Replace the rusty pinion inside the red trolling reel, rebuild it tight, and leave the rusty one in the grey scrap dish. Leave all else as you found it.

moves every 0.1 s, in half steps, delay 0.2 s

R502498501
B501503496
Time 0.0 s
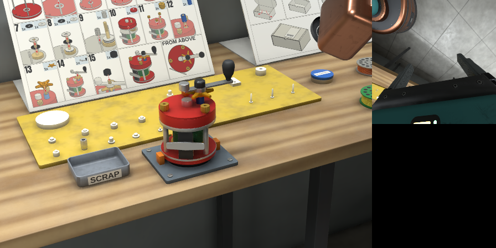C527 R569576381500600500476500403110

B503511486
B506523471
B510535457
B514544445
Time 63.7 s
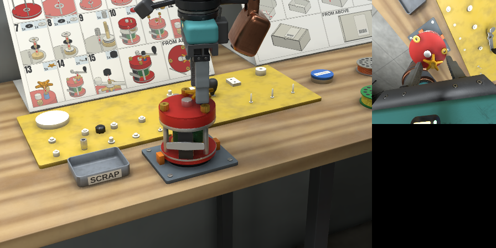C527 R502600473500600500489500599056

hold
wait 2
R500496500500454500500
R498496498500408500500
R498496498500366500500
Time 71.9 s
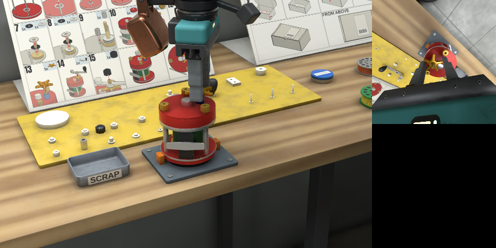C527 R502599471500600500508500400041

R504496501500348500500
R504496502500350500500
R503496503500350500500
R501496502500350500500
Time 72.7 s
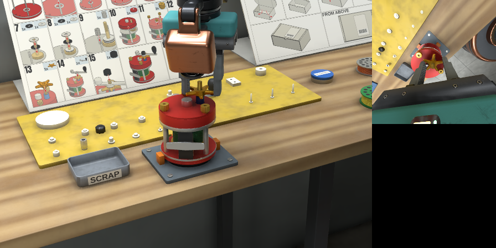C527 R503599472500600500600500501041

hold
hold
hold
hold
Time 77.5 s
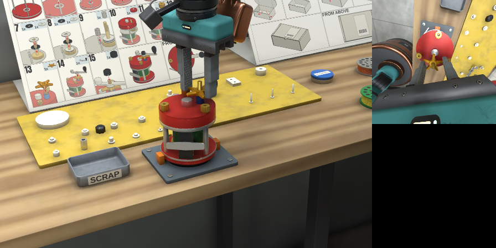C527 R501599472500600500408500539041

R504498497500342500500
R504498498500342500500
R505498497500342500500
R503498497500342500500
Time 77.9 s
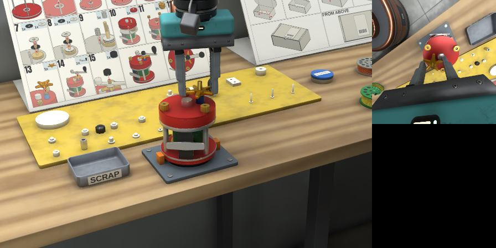C527 R501599472500600500405500468041

R504498498500342500500
R504498499500342500500
R504498500500342500500
R504498501500344500500
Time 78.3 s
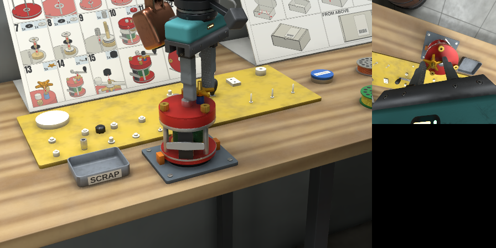C527 R502599471500600500460500408041

R504498502500346500500
R504498502500348500500
R504498501500350500500
R503498502500350500500
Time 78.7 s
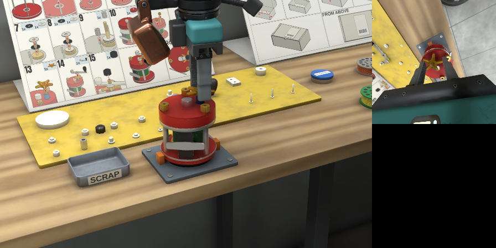C527 R502599471500600500541500409041

R503498503500350500500
R502498503500350500500
R501498502500350500500
R500498502500356500500
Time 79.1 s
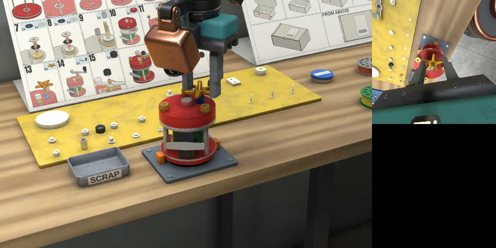C527 R503599472500600500594500466041

R500498502500394500500
R502498500500438500500
hold
hold
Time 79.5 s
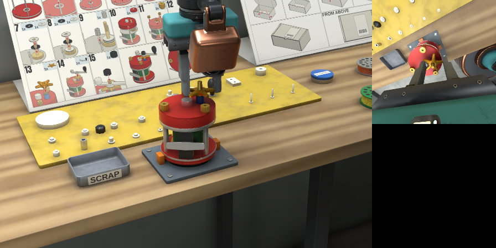C527 R503599472500600500594500534041

hold
R503498499500498500500
hold
hold
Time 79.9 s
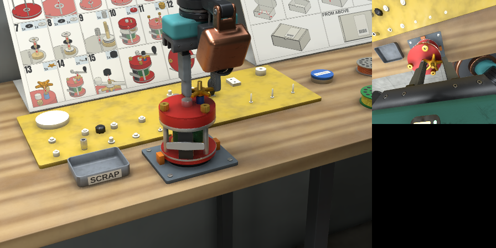C527 R503599472500600500591500541041

R503498499500500500519
hold
hold
hold
R502496501500508500500
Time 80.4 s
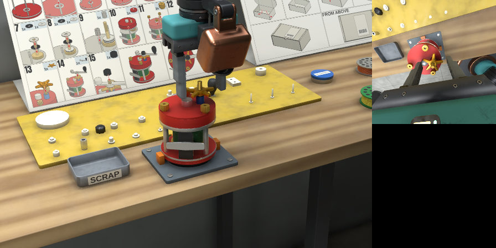C527 R503599472500600500591500541060

R503496499500544500500
R501496498500588500500
R501498496500622500500
R503498497500640500500
R502498496500646500500
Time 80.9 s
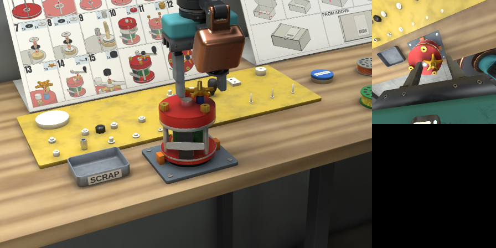C527 R503599472500600500599500516060

R502498496500650502500
R501496497501650502500
R501498497501650502500
R500496497500652500500
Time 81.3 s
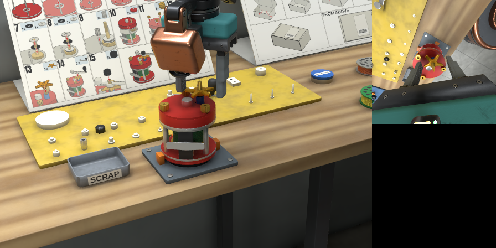C527 R502599471500600500582500443060

R498498499500654500500
R498498499500656500500
R500498500500656500500
R500496500500656500500
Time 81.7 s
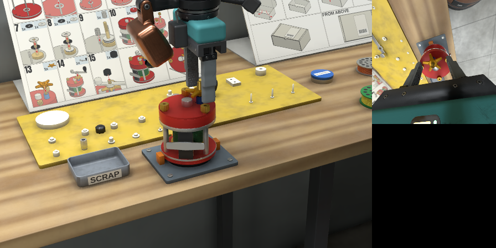C527 R502599471501600500515500401060

R500496502500656500500
R499496503502658499500
R499498503503658501500
R500498503503658500500
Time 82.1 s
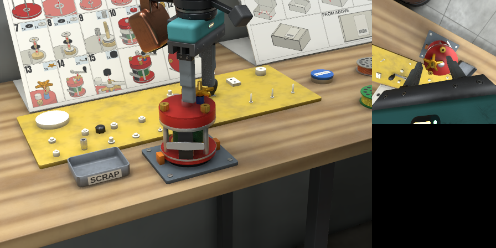C527 R501599471500600499429500429060

R503498502502656501500
R503498503500656500500
R504498503500658500500
R504498504500658500500
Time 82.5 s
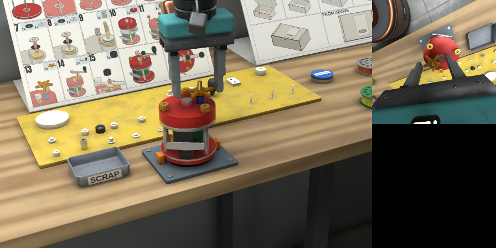C527 R501599472500600500400500495060

R505496503500658500500
R505496502500658500500
R504496502500656500500
R504498501500628500500
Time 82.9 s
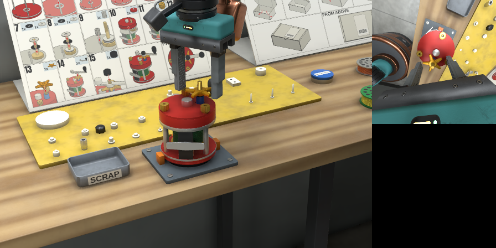C527 R502599472500600500429500571060

R504498502500582500476
R504498501500540500500
hold
hold
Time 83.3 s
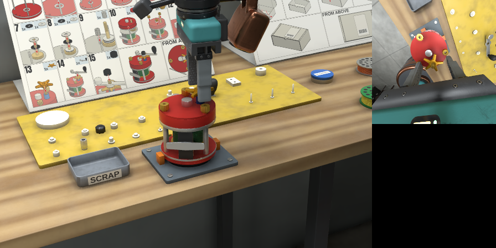C527 R502599472500600500486500599044

hold
R502496500500472500500
R500496498500426500500
R500496498500384500500
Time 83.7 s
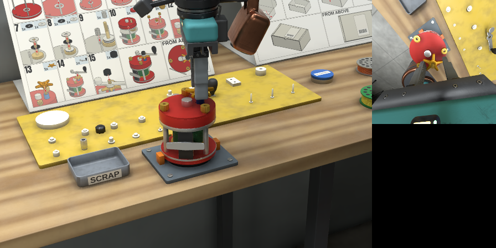C527 R502599473500600500487500599041

R500496498500358500500
R499496497500348500500
R499496497500344500500
R500496497500342500500
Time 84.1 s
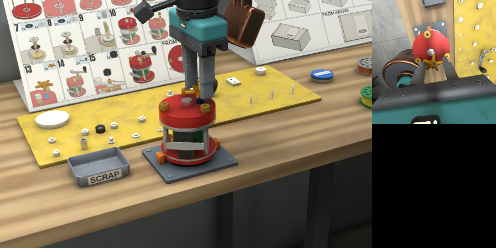C527 R502599472500600500437500577041

R502496496500342500500
R503496497500342500500
R504496497500342500500
R504496496498342500500
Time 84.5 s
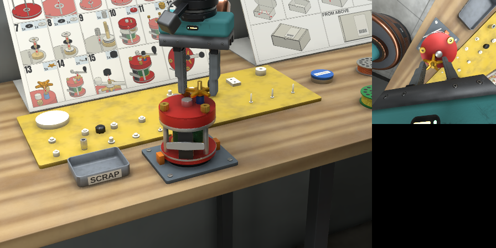C527 R501599472500600500400500505041

R505496497498342499500
R504496497500344500500
R504496498500344500500
R504496499500342500500
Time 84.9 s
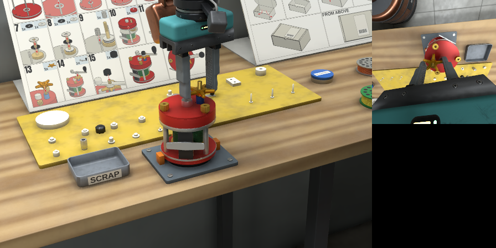C527 R502599471500600500437500422041

R504496500500342500500
R504496501500344500500
R504496502498346500500
R504496503498348500500
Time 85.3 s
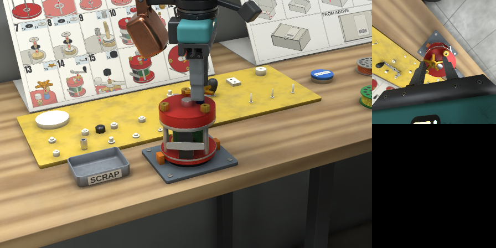C527 R502599471500600500505500400041

R504496501500348500500
R503496502500350500500
R503496503500350500500
R502496503499350498500
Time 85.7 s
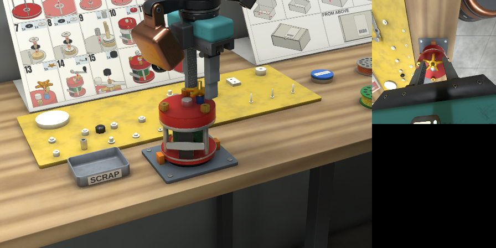C527 R503599471500600501576500435041

R502496504500350500500
R500496502500364500500
R500496502500404500500
R502496500500446500500
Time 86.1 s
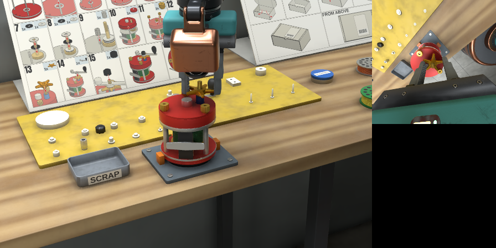C527 R503599472500600500600500509041

hold
hold
hold
hold
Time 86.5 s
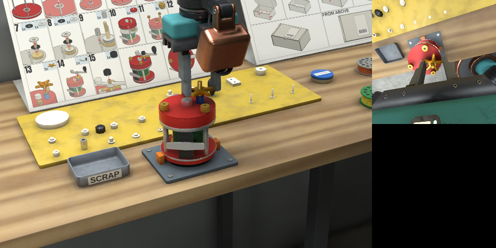C527 R503599472500600500591500540041

R503498499500500500519
hold
hold
hold
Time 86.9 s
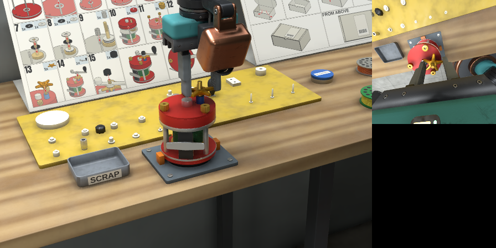C527 R503599472500600500591500541060

R502498501500512500500
R503496499500552500500
R501496498500596500500
R501496496500628500500
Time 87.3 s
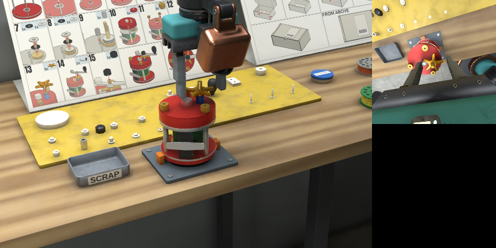C527 R503599472500600500596500529060

R503498497500642500500
R502498496500648500500
R501498496500650500500
R501498497501650502500
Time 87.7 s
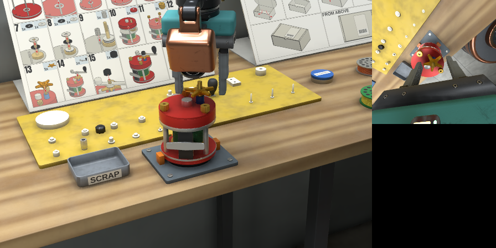C527 R503599472501600500590500457060

R501496497501650502500
R501496499501652501500
R498496499500654500500
R498498499500656500500
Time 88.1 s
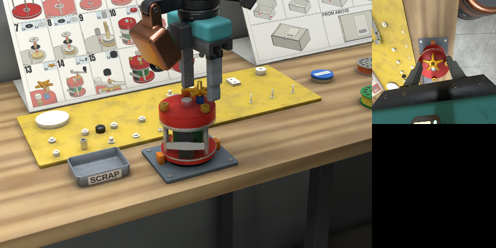C527 R502599471500600500531500405060

R498498500500656500500
R500498500500656502500
R500496502500656502500
R501498502501658502500
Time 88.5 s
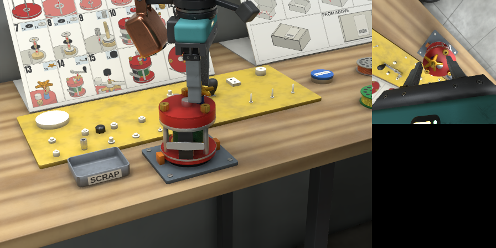C527 R502599471500600500451500413060

R500498503500658500500
R500498503500658500500
R501498503501656498500
R503496503501656498500
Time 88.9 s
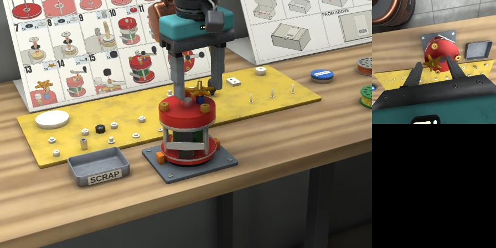C527 R501599472500600499405500468060

R504496502500656500500
R504496504500658500500
R505498503500658500500
R505498502500658500500
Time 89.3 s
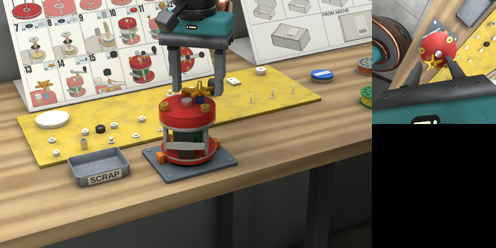C527 R501599472500600500413500549060

R504498502500654500500
R504498501500620500500
R504496502500574500476
hold
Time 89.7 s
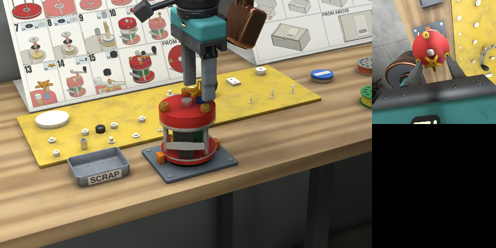C527 R502599472500600500475500597060

hold
hold
R502498500500498500500
R502498500500464500500
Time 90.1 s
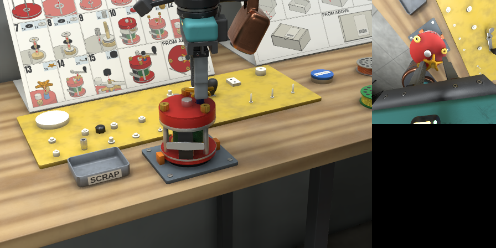C527 R502599473500600500489500599041

R502498498500418500500
R500498498500376500500
R500498498500354500500
R501498498500346500500
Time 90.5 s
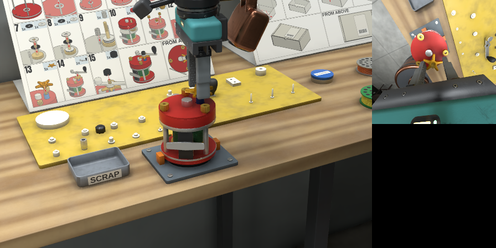C527 R502599472500600500450500587041

R501496498500344500500
R500496497500344500500
R502496496500344500500
R503496497500344500500
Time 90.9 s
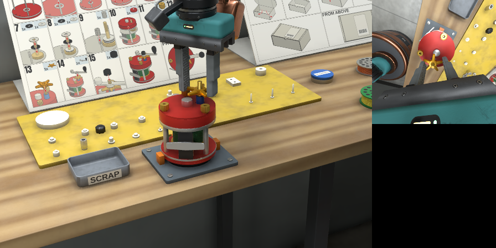C527 R501599472500600500405500532041

R504498498500344500500
R504498498500342500500
R502496499500342500500
R504496497500342500500
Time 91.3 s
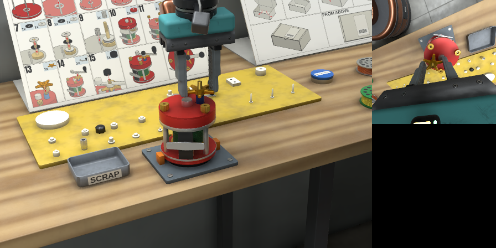C527 R502599471500600500413500452041

R504496498500344500500
R504498499500344500500
R504498500500344500500
R504498501498342500500
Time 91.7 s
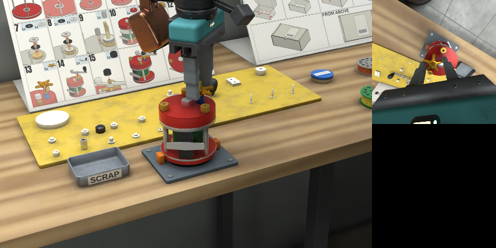C527 R502599471501600500477500403041

R504498502498342500500
R504498503500342500500
R504498502500342500500
R503498502500344500500
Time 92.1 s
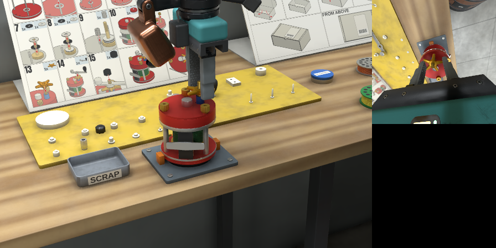C527 R503599471500600500557500418041

R501496501500344500500
R501496502499344498500
R501494502499342498500
R500490502500342500500
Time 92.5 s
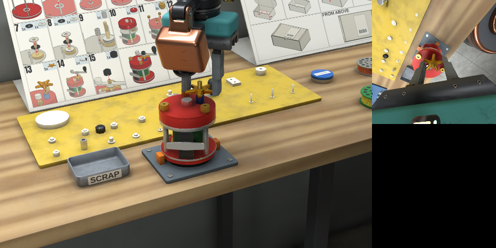C527 R503599472500600501600500497041

R500488502500346500500
R500488500500380500500
R502488501500426500500
hold
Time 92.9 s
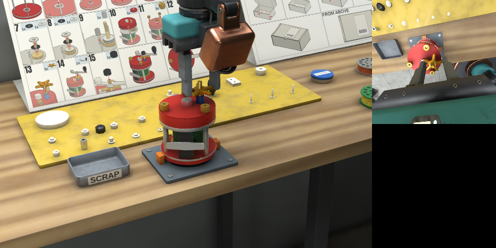C527 R502597472499600500575500567041

hold
hold
hold
R501484499
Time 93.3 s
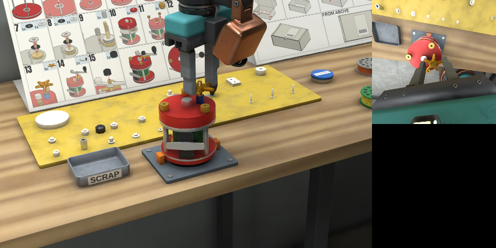C527 R502597472500600500568500573041

R501470499
R501458499
R504452502500502500500
R513446520500516500500
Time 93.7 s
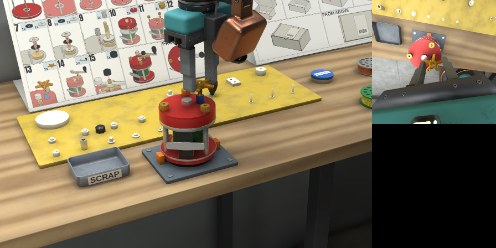C527 R502594472500600500568500573041

R527446543500534500500
R547458580500558500500
R563474609500578500500
R575488630500590500500
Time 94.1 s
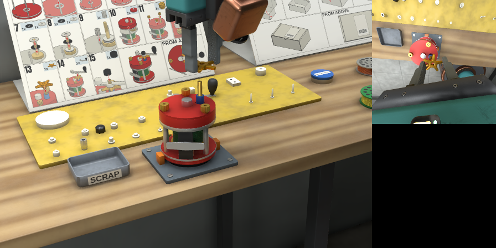C527 R505587477500600500578500563041

R583494641500598500500
R585496645501600498500
R586500647503602499500
R584508648502602498500
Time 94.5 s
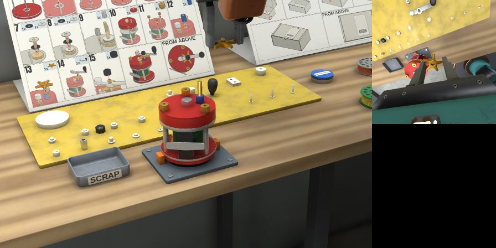C527 R516586498500600499598500518041

R583520646502602500500
R581538642502602500500
R577560632502602500500
R567590616502602499500
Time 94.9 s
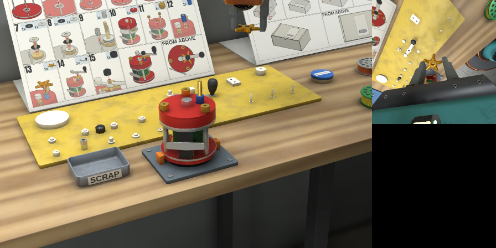C527 R529588520500600499594500465041

R557612597502602499500
R541626569502592499500
R528628546501580499500
R515610522500554500500
